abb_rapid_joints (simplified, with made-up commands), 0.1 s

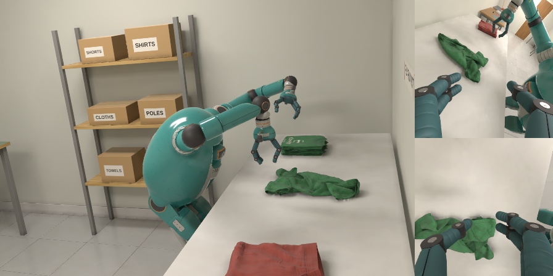R joints 126 93 -74 106 -69 99 44, 473 -310 200, 3 4 -100, -100 -1 -3, 41, tips 0 -29 145, 12 29 146, -12 28 146. L joints 80 93 -28 102 -32 72 -119, 471 197 273, 1 -86 -51, -90 -23 37, 81, tips 0 50 146, 12 -48 147, -12 -48 147. Torso joints 360. Base. Camera 869 -2011 809, -34 90 -27, 94 33 -11
T_ROB_R: MoveAbsJ [126.3,92.7,-74.3,106.5,-68.5,99.0,44.1], v10, fine, tool0;
T_ROB_R: g_MoveTo 40.7;
T_ROB_R: Set_thumb [0.0,-29.2,145.0];
T_ROB_R: Set_index [11.5,28.8,146.4];
T_ROB_R: Set_middle [-11.5,28.4,146.2];
T_ROB_L: MoveAbsJ [79.9,93.4,-27.6,102.3,-31.7,72.3,-119.2], v10, fine, tool0;
T_ROB_L: g_MoveTo 81.1;
T_ROB_L: Set_thumb [0.0,50.2,145.8];
T_ROB_L: Set_index [11.5,-48.0,146.8];
T_ROB_L: Set_middle [-11.5,-47.9,146.6];
Set_torso [359.6];
Set_base [0.0,0.0,0.0];

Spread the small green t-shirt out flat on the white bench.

T_ROB_R: MoveAbsJ [126.0,92.2,-74.1,108.1,-68.4,98.0,45.9], v80, fine, tool0;
T_ROB_R: g_MoveTo 42.8;
T_ROB_R: Set_thumb [0.0,-30.7,145.4];
T_ROB_R: Set_index [11.5,29.9,147.0];
T_ROB_R: Set_middle [-11.5,29.8,146.5];
T_ROB_L: MoveAbsJ [85.9,91.8,-31.1,103.7,-37.3,74.0,-108.3], v300, fine, tool0;
T_ROB_L: g_MoveTo 78.0;
T_ROB_L: Set_thumb [0.0,47.3,145.7];
T_ROB_L: Set_index [11.5,-45.9,146.8];
T_ROB_L: Set_middle [-11.5,-45.3,146.6];
Set_base [-0.1,-0.1,0.0];
